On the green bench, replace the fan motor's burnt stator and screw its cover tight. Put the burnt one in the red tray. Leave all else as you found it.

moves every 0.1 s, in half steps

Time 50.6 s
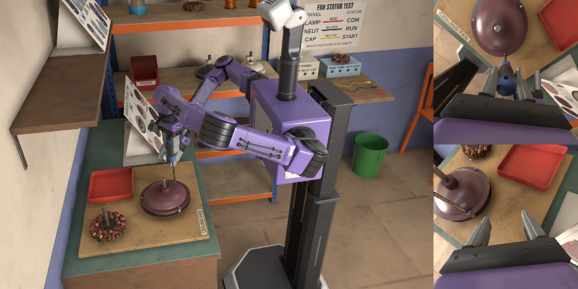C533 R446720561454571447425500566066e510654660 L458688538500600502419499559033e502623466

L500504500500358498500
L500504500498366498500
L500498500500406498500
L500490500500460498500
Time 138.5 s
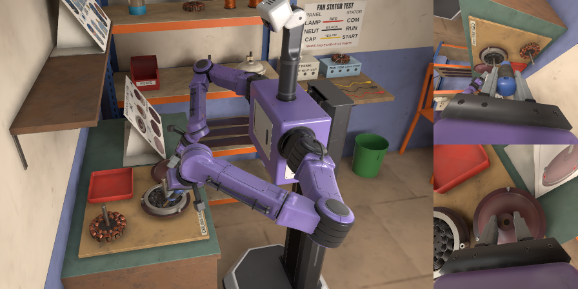C533 R450725567444583507514500599035e486652642 L470670457464581546409479465033e566646402

hold
R500498500
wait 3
R500500500500500500523
hold
hold
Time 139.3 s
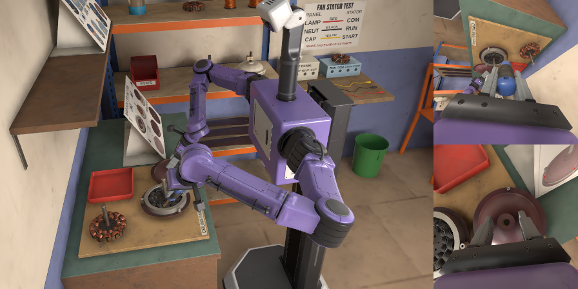C533 R450725566444583507514500599055e486652642 L470670457464581546409479465033e566646402

hold
hold
R504484500
R506462500
R508432499
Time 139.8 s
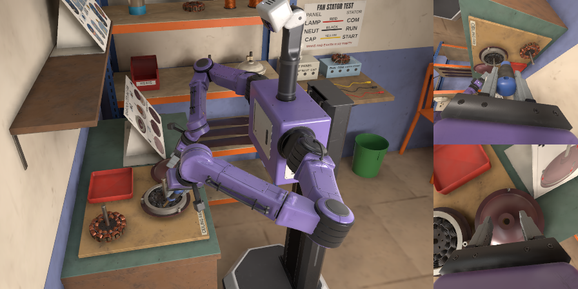C533 R451721566444583507514500599058e486651642 L470670457464581546409479465033e566646402

R510414497500498500500
R512412477500490502500
R512422455500480504497
R508444432500470506500
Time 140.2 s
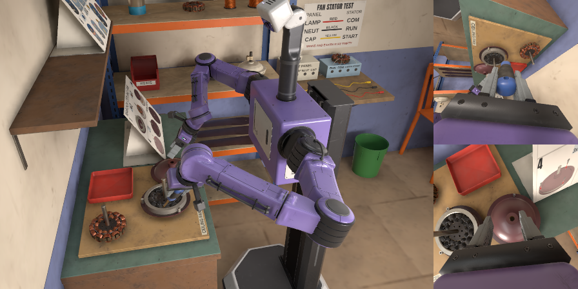C533 R453706562443582503506501600055e487645643 L470670457464581546409479465033e566646402

R507464420498462506496
R505480414498460506500
R505486414497458508500
R505486416497458508500
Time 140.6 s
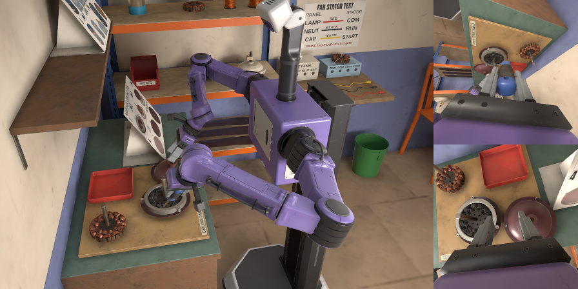C533 R454702547440579488482501598053e482643636 L470670457464581546409479465033e566646402

R505486416497458508496
R505486414497458508500
R505488414497458508500
R507490414497458508500
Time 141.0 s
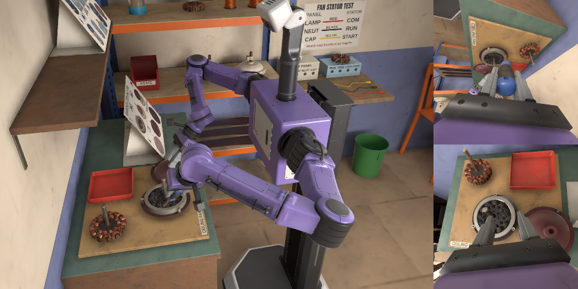C533 R454700531442577472457500590049e478642630 L470670457464581546409479465033e566646402

R507494416496460506500e483516468
R505508434496468506500
R503524458498480504500
R501526482498490502500
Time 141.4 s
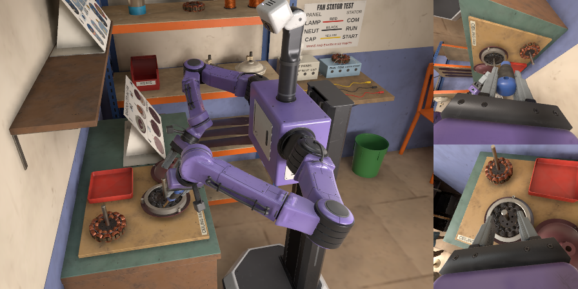C533 R455701521445575462443500582049e475645624 L470670457464581546409479465033e566647402

R500516494
hold
hold
hold
R493516493
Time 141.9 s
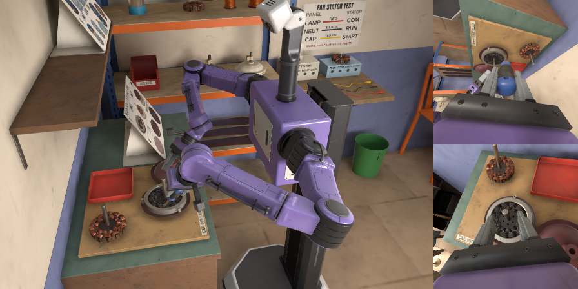C533 R455703520446574460441500581049e475646624 L470670457464581546409479465033e566647402

R485534489
R479548484502500500500
R475550482
R475544482
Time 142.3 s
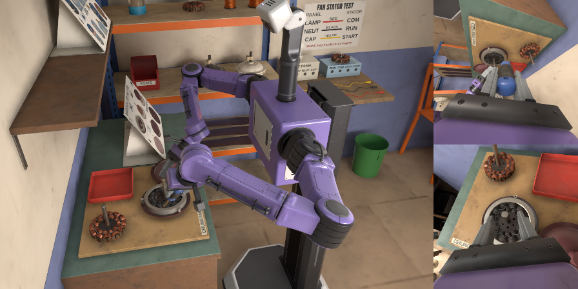C533 R452710518446574461441500581049e473649621 L470670457464581546409479465033e566647402

R477538484
R481530484
R483526487
R487518491
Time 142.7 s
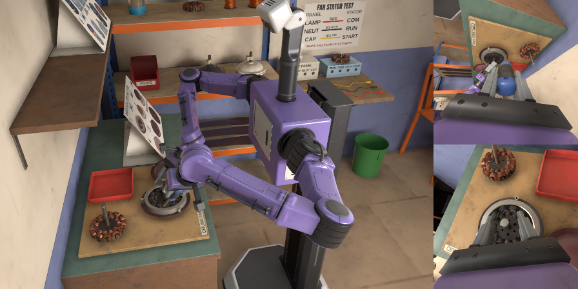C533 R448716515446575461441500581049e472653617 L470670457464581546409479465033e566647402

hold
hold
hold
R502498500500500500460
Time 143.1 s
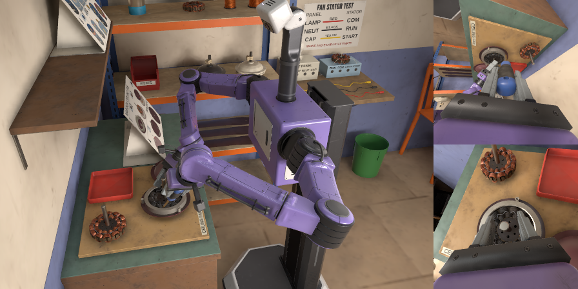C533 R447717514446574461441500581049e472654617 L470670457464581546409479465033e566647402

R500498500500500500460
R500500500500500500460
R500500500500500500481
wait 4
R500488500
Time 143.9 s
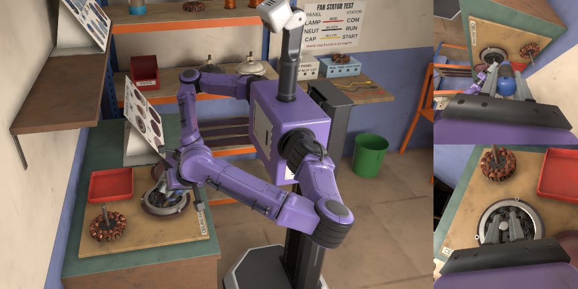C533 R447717514446574461441500581019e472654617 L470670457464581546409479465033e566647402

R500476500
R500458500
R500442500
R500424504
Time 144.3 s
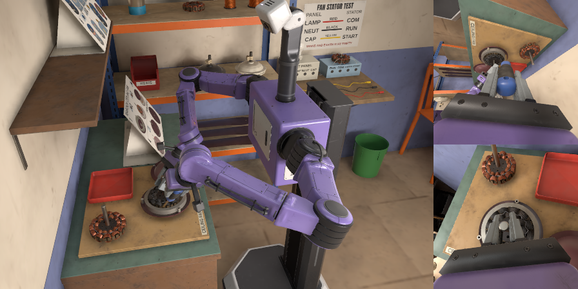C533 R447713514446575461441500581019e472651617 L470670457464581546409479465033e566647402

R491420507500502502500
R462432519500506502500
R431460530500510500500
R408482541498512500500
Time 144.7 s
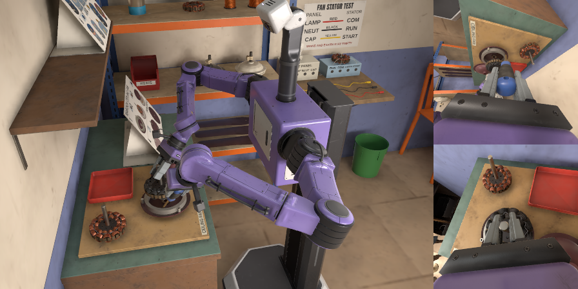C533 R441702517445575463444499583019e473646620 L470670457464581546409479465033e566647402

R400490544498514500500
R400494546500514502500
R400494544500516502500
R402494544500514502500
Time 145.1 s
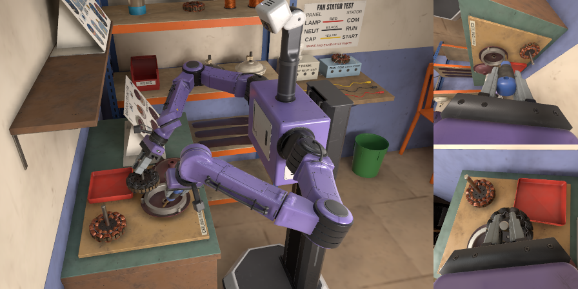C533 R423702525442575467451500587019e475647623 L470670457464581546409479465033e566647402

R402494544500514502500
R402494546500514502500
R402496544500516500500
R402496544500516500500
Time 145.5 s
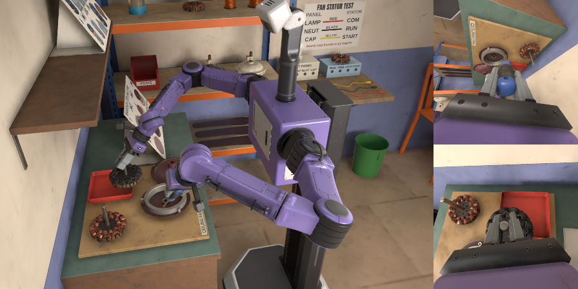C533 R404703533439575473459500591019e474648623 L470670457464581546409479465033e566647402

R408496541500514502500
R431508532500510502500
R458520521500506502500
R483518509
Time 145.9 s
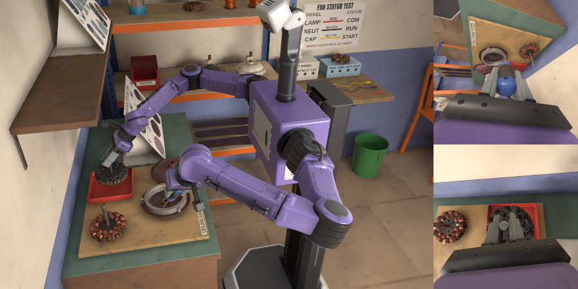C533 R391704539438575477465500594019e473650620 L470670457464581546409479465033e566647402

hold
R506494498
hold
hold
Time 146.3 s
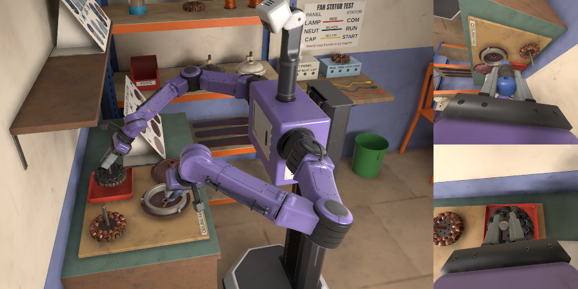C533 R389707540437574477466500594019e473651619 L470670457464581546409479465033e566647402

hold
hold
R504490500
R506488500
